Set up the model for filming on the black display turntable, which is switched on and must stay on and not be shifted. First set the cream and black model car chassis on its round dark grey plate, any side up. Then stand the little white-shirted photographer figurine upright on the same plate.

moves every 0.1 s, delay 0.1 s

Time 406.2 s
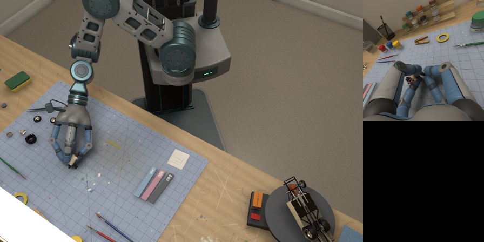C555 R413728377485550415476582552015t500481657i515500655m500516656r479500658e447637448

hold
hold
Rr502500499
Rt500502499
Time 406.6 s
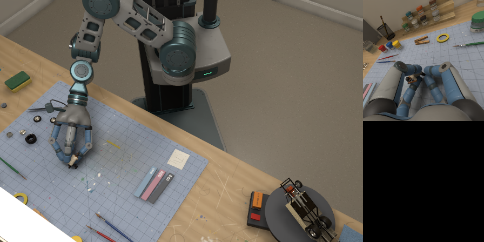C555 R413728377485550415476582552015t500481657i515500655m500516656r479500658e447637448

hold
hold
hold
Rr502500499
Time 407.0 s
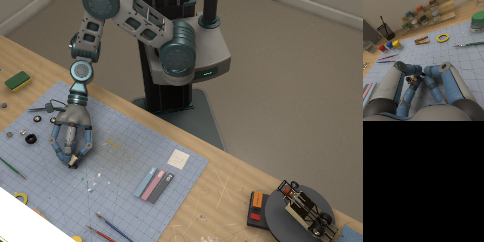C555 R413728377485550415476582552015t500482657i515500655m500516656r479500658e447637448

hold
hold
hold
hold
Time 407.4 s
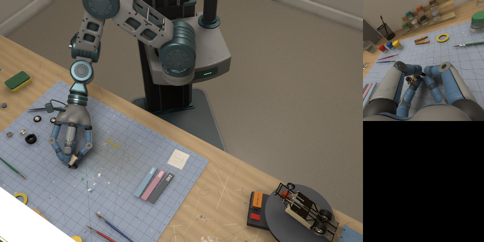C555 R413728377485550415476582552015t500482657i515500655m500516656r479500657e447637448

hold
hold
Rt500501500
hold
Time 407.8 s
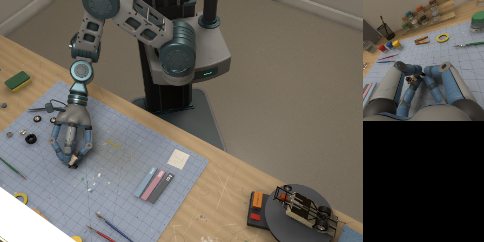C555 R413728377485550415476582552015t500482657i515500655m500516656r479500657e447637448

hold
hold
hold
hold
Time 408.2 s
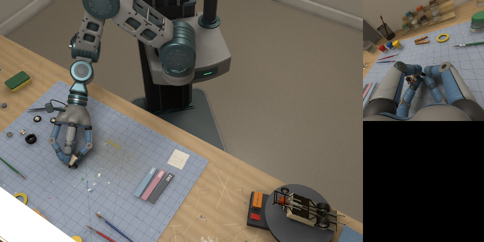C555 R413728377485550415476582552015t500482658i515500655m500516656r479500657e447637448

hold
hold
hold
hold
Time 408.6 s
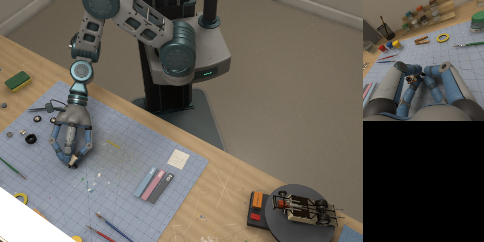C555 R413728377485550415476582552015t500482658i515500655m500516656r479500657e447637448

Rt500501499
hold
hold
hold
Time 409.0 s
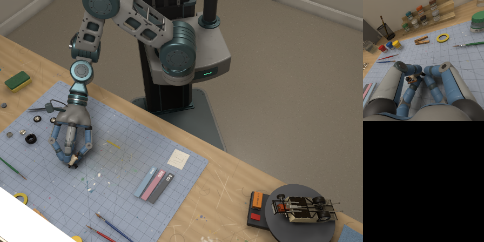C555 R413728377485550415476582552015t500482657i515500655m500516656r479500657e447637448

hold
hold
hold
hold
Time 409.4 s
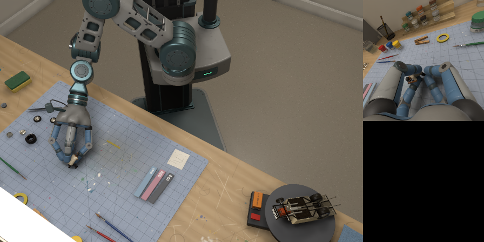C555 R413728377485550415476582552015t500482657i515500655m500516656r479500657e447637448

Rr502500500
hold
Rt500499500r500500499
Rr500500499
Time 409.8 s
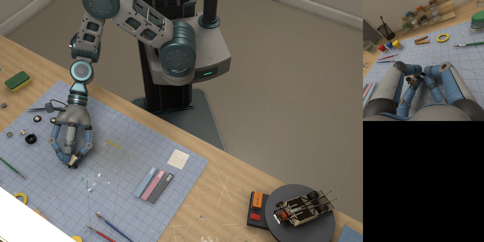C555 R413728377485550415476582552015t500481657i515500655m500516656r479500658e447637448

Rt500499500
Rt500499500
Rt500499500
Rt500499500
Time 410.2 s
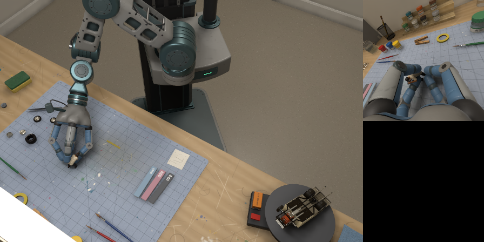C555 R413728377485550415476582552017t500480657i515500655m500516656r479500657e447637448

Rt500499500
Rt500499500
Rt500499500
Rt500499500
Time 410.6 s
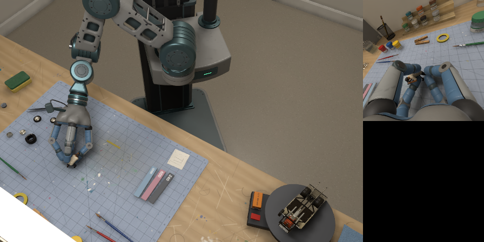C555 R413728377485550415476582552018t500478657i515500655m500516656r479500657e447637448

Rt500499500
Rt500499500
Rt500499500
Rt500499500
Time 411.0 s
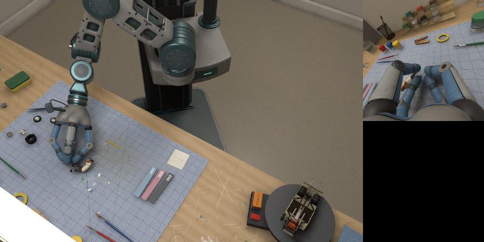C555 R413728377485550415476582552019t500477657i515500655m500516656r479500657e447637448

Rt500499500
Rt500499500
Rt500499500
Rt500499500
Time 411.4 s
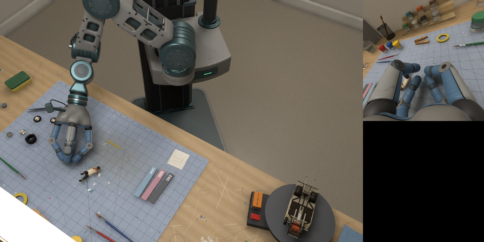C555 R413728377485550415476582552020t500476657i515500655m500516656r479500657e447637448

Rt500499500
Rt500499500
Rt500499500
Rt500499500
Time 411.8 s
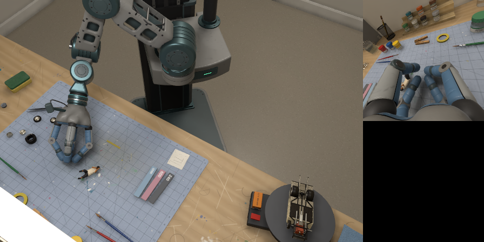C555 R413728377485550415476582552022t500475657i515500655m500516656r479500657e447637448

Rt500499500
Rt500499500
Rt500499500
Rt500499500
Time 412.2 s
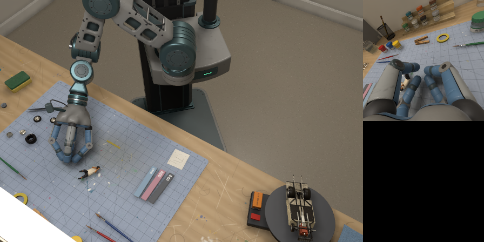C555 R413728377485550415476582552023t500474657i515500655m500516656r479500657e447637448

Rt500499500
Rt500499500
Rt500499500
Rt500499500
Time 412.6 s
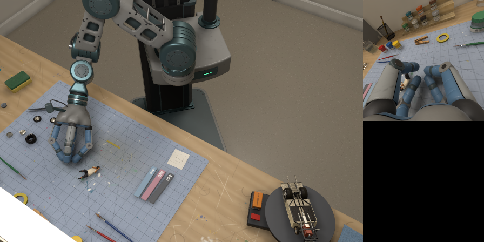C555 R413728377485550415476582552024t500473657i515500655m500516656r479500657e447637448

Rt500499500
Rt500499500
Rt500499499
Rt500499499
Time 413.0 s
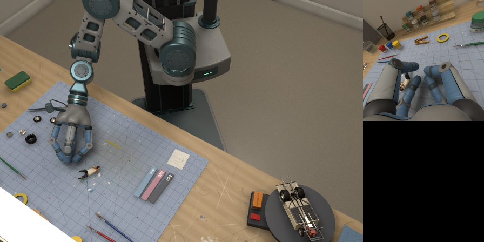C555 R413728377485550415476582552025t500472657i515500655m500516656r479500657e447637448

Rt500498500
Rt500497500
hold
Rt500497500
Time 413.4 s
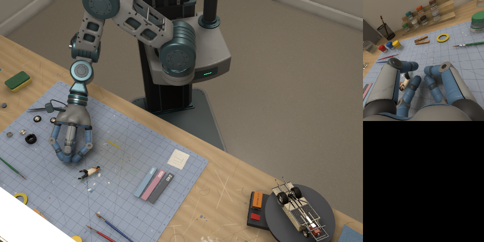C555 R413728377485550415476582552027t500469657i515500655m500516656r479500657e447637448

Rt500497501
Rt500496501
hold
Rt500497500
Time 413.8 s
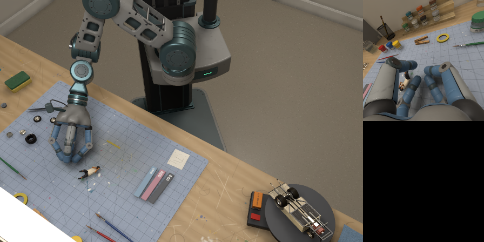C555 R413728377485550415476582552031t500465658i515500655m500516656r479500657e447637448

Rt500497500
hold
Rt500497500
Rt500497500
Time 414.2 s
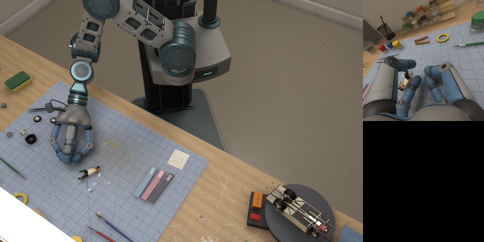C555 R413728377485550415476582552034t500462658i515500655m500516656r479500657e447637448

Rt500497500
Rt500497500
Rt500497500
Rt500497500
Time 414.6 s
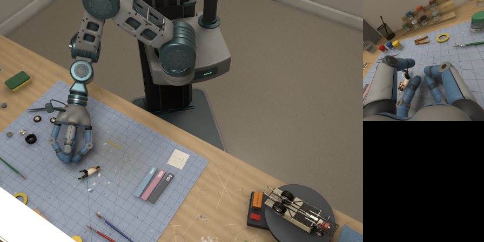C555 R413728377485550415476582552038t500459658i515500655m500516656r479500657e447637448

Rt500497500
Rt500497500
Rt500497500
Rt500497500
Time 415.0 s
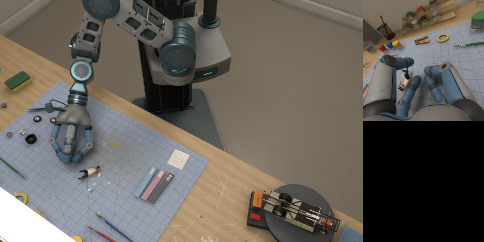C555 R413728377485550415476582552042t500455658i515500655m500516656r479500657e447637448

Rt500497500
Rt500497500
Rt500497500
Rt500497500
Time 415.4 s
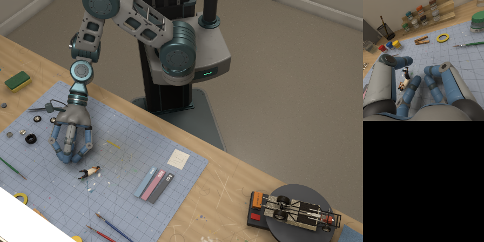C555 R413728377485550415476582552045t500451658i515500655m500516656r479500657e447637448

Rt500497500
Rt500497500
Rt500497500
Rt500497500
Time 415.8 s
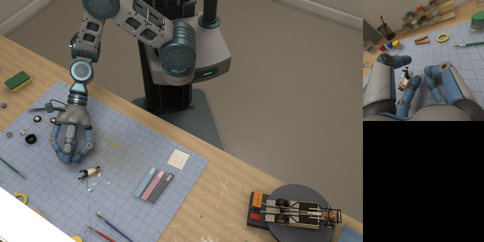C555 R413728377485550415476582552048t500448658i515500655m500516656r479500657e447637448

Rt500497500
hold
Rt500498500
hold
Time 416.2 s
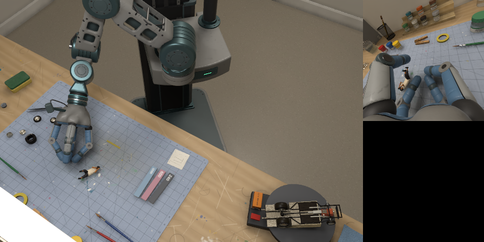C555 R413728377485550415476582552052t500445658i515500655m500516656r479500657e447637448

hold
hold
hold
hold
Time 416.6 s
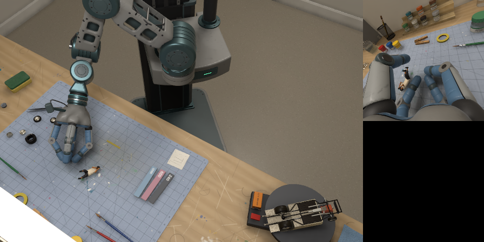C555 R413728377485550415476582552052t500444658i515500655m500516656r479500657e447637448

hold
hold
hold
hold
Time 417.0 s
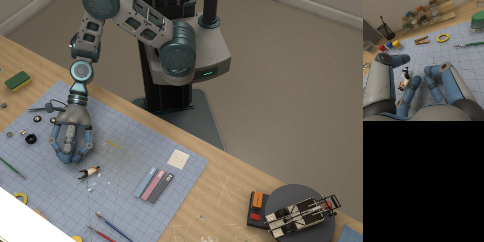C555 R413728377485550415476582552052t500444658i515500655m500516656r479500657e447637448

hold
hold
hold
hold
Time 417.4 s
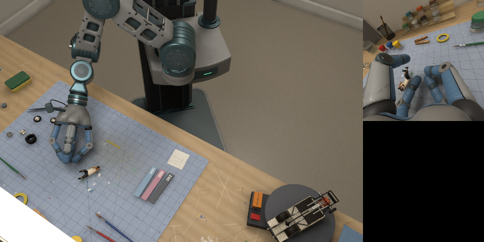C555 R413728377485550415476582552052t500444658i515500655m500516656r479500657e447637448

hold
hold
hold
hold
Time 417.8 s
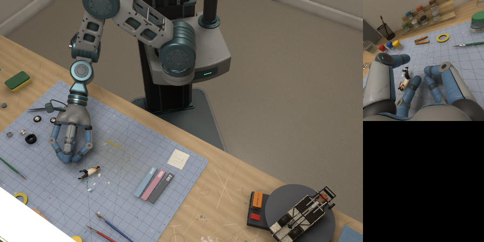C555 R413728377485550415476582552052t500444658i515500655m500516656r479500657e447637448

hold
hold
hold
hold
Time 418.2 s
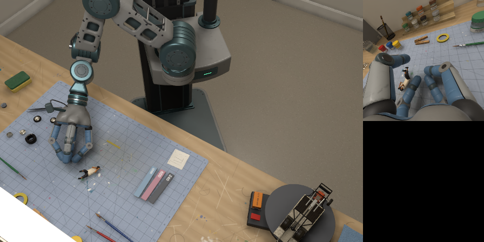C555 R413728377485550415476582552052t500444658i515500655m500516656r479500657e447637448

hold
hold
hold
hold
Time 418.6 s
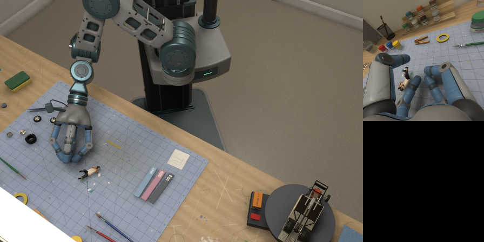C555 R413728377485550415476582552052t500444658i515500655m500516656r479500657e447637448

hold
hold
hold
hold
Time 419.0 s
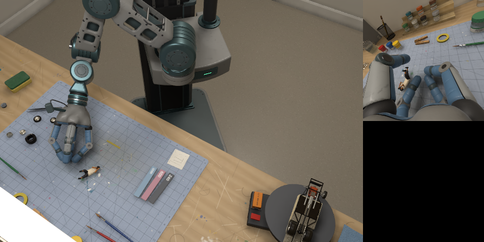C555 R413728377485550415476582552052t500444658i515500655m500516656r479500657e447637448

hold
hold
hold
hold
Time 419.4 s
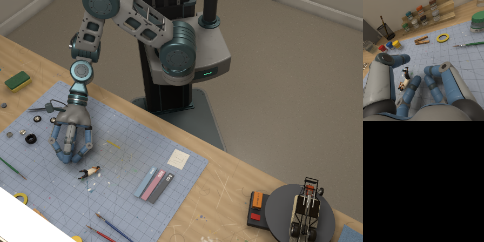C555 R413728377485550415476582552052t500444658i515500655m500516656r479500657e447637448

hold
hold
hold
hold
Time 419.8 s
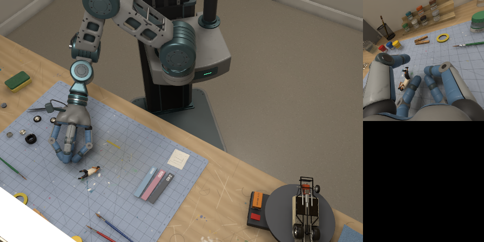C555 R413728377485550415476582552052t500444658i515500655m500516656r479500657e447637448

hold
hold
hold
hold
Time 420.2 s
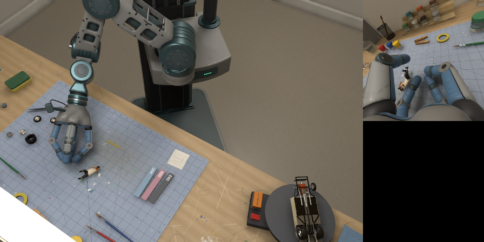C555 R413728377485550415476582552052t500444658i515500655m500516656r479500657e447637448

hold
hold
hold
hold
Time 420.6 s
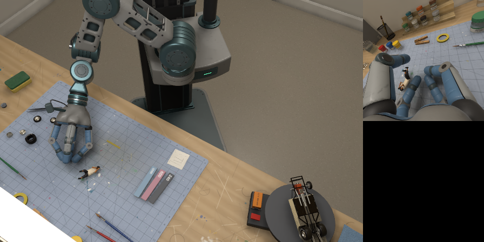C555 R413728377485550415476582552052t500444658i515500655m500516656r479500657e447637448

hold
hold
hold
hold
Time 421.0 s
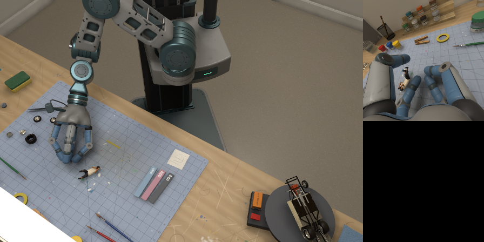C555 R413728377485550415476582552052t500444658i515500655m500516656r479500657e447637448

hold
hold
hold
hold
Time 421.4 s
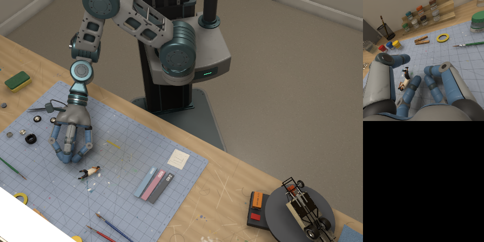C555 R413728377485550415476582552052t500444658i515500655m500516656r479500657e447637448

hold
hold
hold
hold
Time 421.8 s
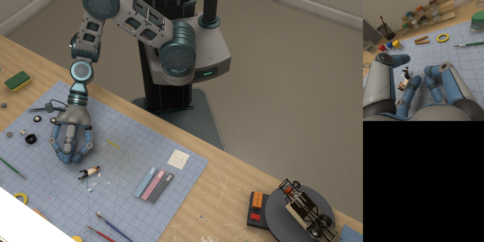C555 R413728377485550415476582552052t500444658i515500655m500516656r479500657e447637448

hold
hold
hold
hold
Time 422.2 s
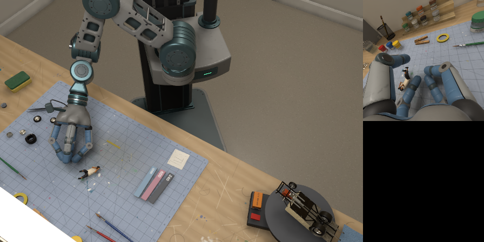C555 R413728377485550415476582552052t500444658i515500655m500516656r479500657e447637448

hold
hold
hold
hold
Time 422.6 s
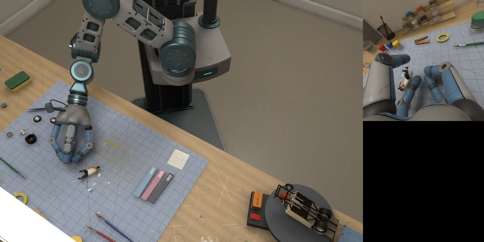C555 R413728377485550415476582552052t500444658i515500655m500516656r479500657e447637448

hold
hold
hold
hold
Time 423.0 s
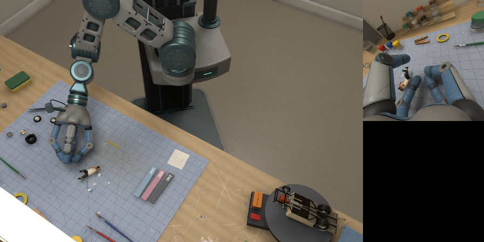C555 R413728377485550415476582552052t500444658i515500655m500516656r479500657e447637448

hold
hold
hold
hold
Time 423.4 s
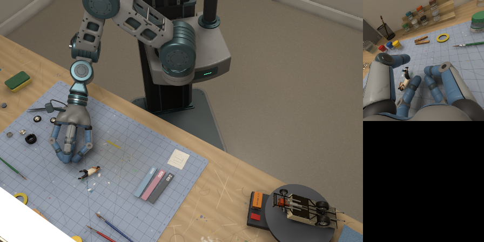C555 R413728377485550415476582552052t500444658i515500655m500516656r479500657e447637448

hold
hold
hold
hold
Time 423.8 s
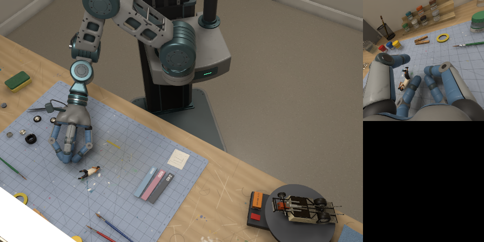C555 R413728377485550415476582552052t500444658i515500655m500516656r479500657e447637448

hold
hold
hold
hold
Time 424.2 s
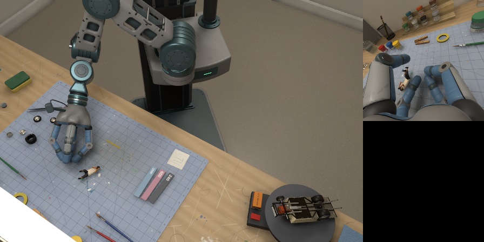C555 R413728377485550415476582552052t500444658i515500655m500516656r479500657e447637448

hold
hold
hold
hold
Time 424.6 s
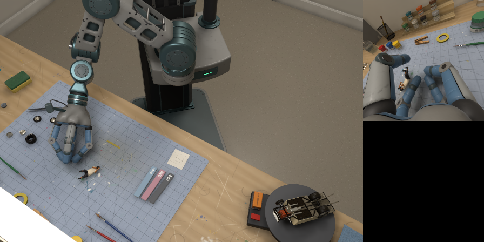C555 R413728377485550415476582552052t500444658i515500655m500516656r479500657e447637448

hold
hold
hold
hold
